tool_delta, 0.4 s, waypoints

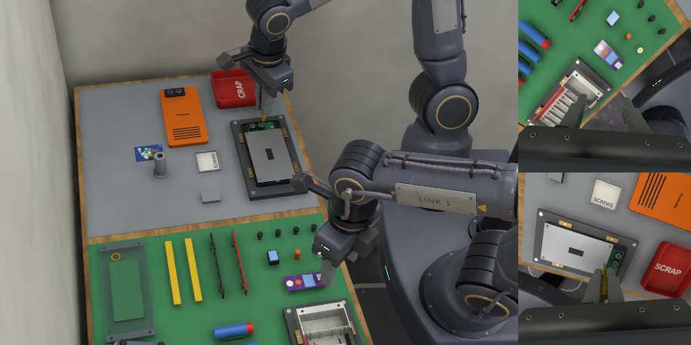R 52 967 1044, 1 100 0, -57 0 82, 7. L 168 948 658, 0 100 0, 64 0 77, 54. Base. Camera 1069, 3 74 67, 100 -4 0

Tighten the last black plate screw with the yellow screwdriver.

R510503502499501394497 L500500500
